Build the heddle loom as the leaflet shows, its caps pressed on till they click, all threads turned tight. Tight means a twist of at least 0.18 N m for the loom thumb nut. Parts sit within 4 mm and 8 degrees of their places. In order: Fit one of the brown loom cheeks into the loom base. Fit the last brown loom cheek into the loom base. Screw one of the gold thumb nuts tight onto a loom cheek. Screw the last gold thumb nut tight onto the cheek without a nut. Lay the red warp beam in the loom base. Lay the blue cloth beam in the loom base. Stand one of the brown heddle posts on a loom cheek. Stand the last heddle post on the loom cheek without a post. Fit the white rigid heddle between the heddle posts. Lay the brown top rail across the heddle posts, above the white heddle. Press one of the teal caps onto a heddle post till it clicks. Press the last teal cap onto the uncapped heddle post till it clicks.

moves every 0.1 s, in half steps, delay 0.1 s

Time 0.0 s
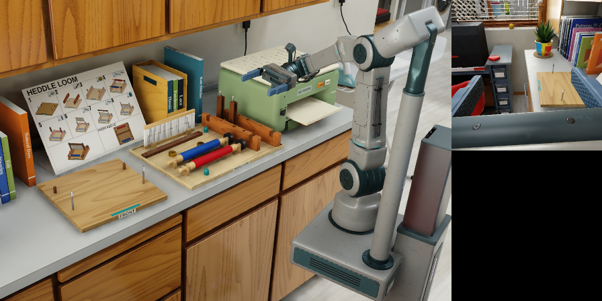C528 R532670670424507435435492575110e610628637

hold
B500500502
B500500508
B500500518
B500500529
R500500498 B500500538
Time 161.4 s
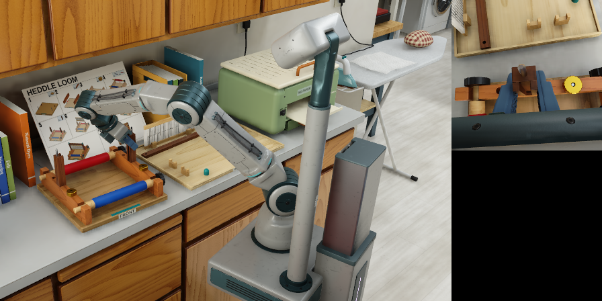C528 R437723664547578541564501423030e483656599

hold
hold
hold
hold
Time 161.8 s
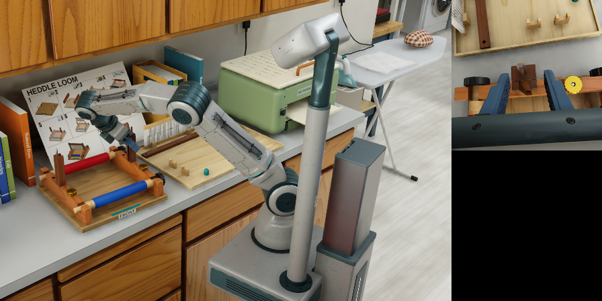C528 R437723664547578541564501423043e483656599

hold
R500476500
R502452502
R513436507
R525436512
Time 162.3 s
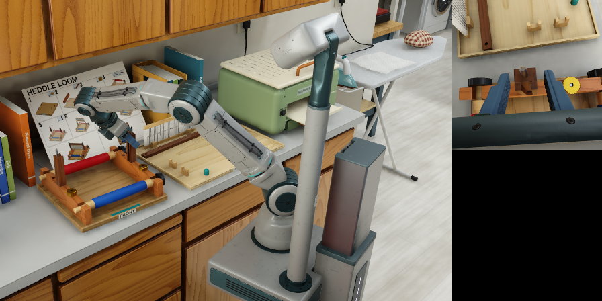C528 R437717664547578541564501423043e486654600

R548440526500498502500
R570448540500498502497e554454503
R577464558500498502500e551460510
R570482572e540472519
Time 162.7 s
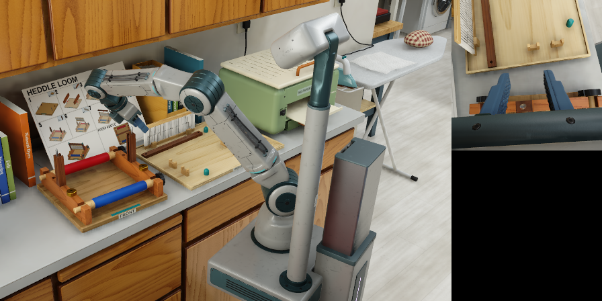C528 R448705670546579541565502424040e496646601

R561500585500498500500e526482528
R558508592498496502497e517490533
R552516592
R546520593500498502500
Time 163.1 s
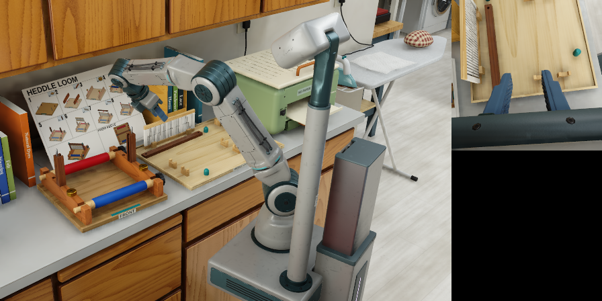C528 R461706688544580541566502425037e500643608

R542526593502498502500
R540528595500496502496
R536528595
R528530598500498502500
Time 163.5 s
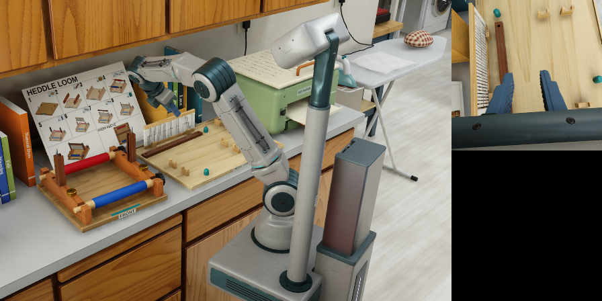C528 R470711707543580542567503426033e498646618

R520532599502498502500
R510532597502496502500
R497530583500496502500
R489526561500498502497
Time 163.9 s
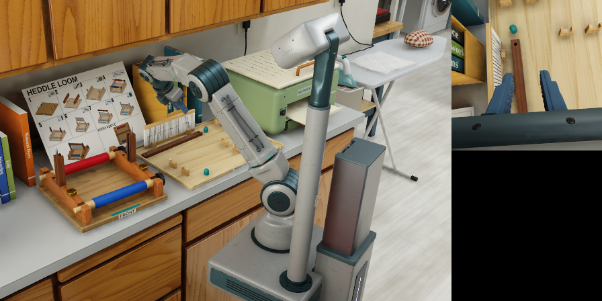C528 R473717727541580543569503427033e494653631

R489514533500498502497
R495504510500500502497
R500498500502500500500
hold
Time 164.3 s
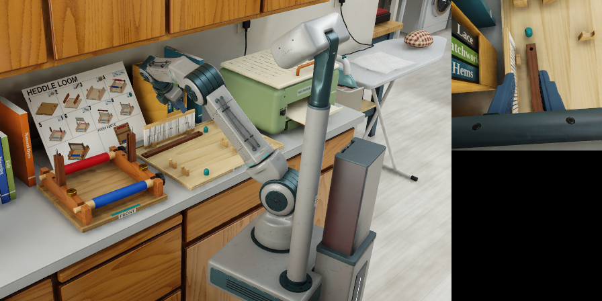C528 R471720733540581543569504428030e492656634

hold
hold
R489514517
R479530534498500500500e476540530
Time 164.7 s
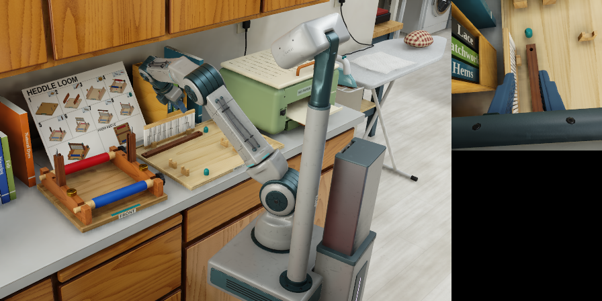C528 R471720733540580543569504428030e491657635

R479544542
R487544535
R496542522
R501536512
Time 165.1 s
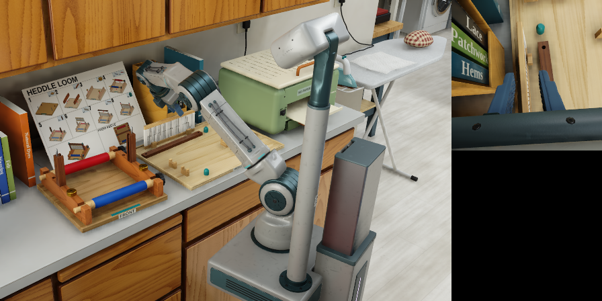C528 R468728741541581543569503428030e487666642

R502522506
hold
R502502500
hold
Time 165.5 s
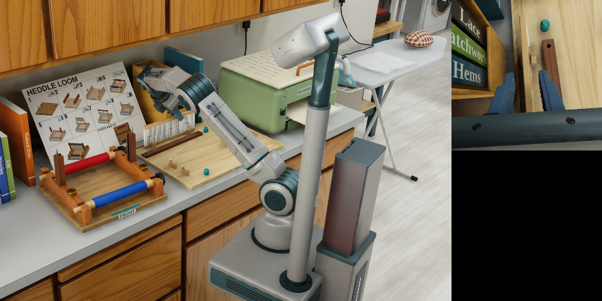C528 R468732742541581543569504428030e487667642

R500500498500500500471
hold
hold
hold
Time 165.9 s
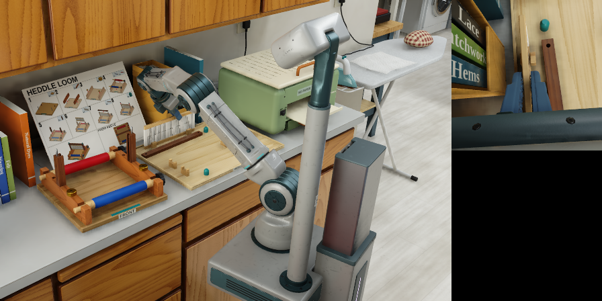C528 R468732742541581543569503428008e487667642

hold
hold
R500474502
R502450498
R510442473502500502500
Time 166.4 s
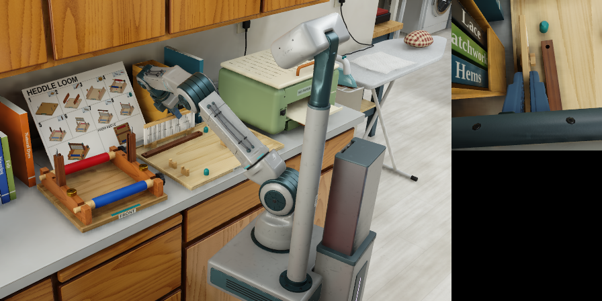C528 R468727742541581542569503428007e488665642

R519450444
R531464417502502502500
R538476404
R541484396
